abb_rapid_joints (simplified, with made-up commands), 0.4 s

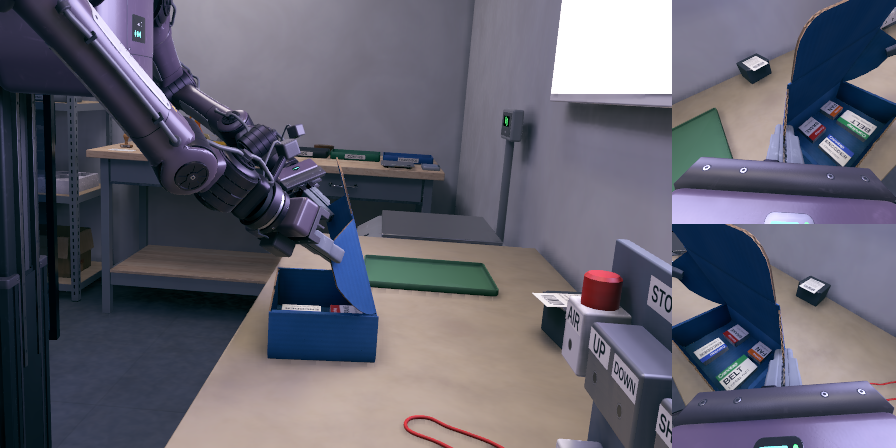R joints 67 78 -120 121 17 -14 50, 454 -193 177, 70 46 -55, 65 -73 21, 2. L joints 1 59 -45 122 -1 -26 32, 457 111 179, 70 -47 -54, -65 -73 -22, 2. Torso joints 896. Base. Camera 415 -1121 408, 4 98 -20, 100 -3 6
T_ROB_R: MoveAbsJ [66.8,77.6,-120.3,121.3,16.7,-14.4,50.0], v10, fine, tool0;
T_ROB_R: g_MoveTo 2.0;
T_ROB_L: MoveAbsJ [0.6,58.9,-44.8,122.4,-0.8,-25.7,31.5], v10, fine, tool0;
T_ROB_L: g_MoveTo 2.1;
Set_torso [896.3];
Set_base [0.0,0.0,0.0];

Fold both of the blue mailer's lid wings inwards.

T_ROB_R: MoveAbsJ [57.1,68.7,-121.7,123.4,39.6,-32.3,48.9], v100, fine, tool0;
T_ROB_R: g_MoveTo 0.5;
T_ROB_L: MoveAbsJ [-6.6,46.5,-50.4,122.7,25.4,-34.1,17.7], v150, fine, tool0;
T_ROB_L: g_MoveTo 0.4;
Set_base [-0.1,0.0,0.0];
